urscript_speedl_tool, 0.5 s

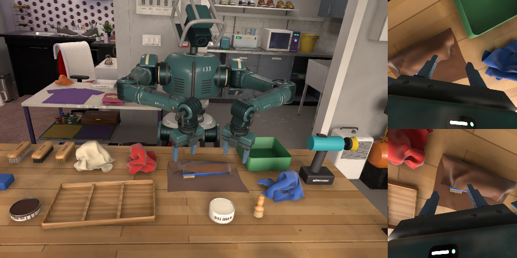R -8 504 850, -6 97 24, 81 -9 58, 68. L 184 507 862, 4 97 25, 84 10 -54, 68. Base. Camera 604, 2 43 90, 100 -6 0

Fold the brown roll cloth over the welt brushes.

speedl(in_tool([0.008, 0.024, 0.005, 0.10, -0.11, -0.63]), a=5) # right
rq_move(67) # right
speedl(in_tool([0.018, -0.018, 0.004, -0.11, -0.12, 0.63]), a=5) # left
rq_move(67) # left
set_base([0.000, 0.000, 0.000])
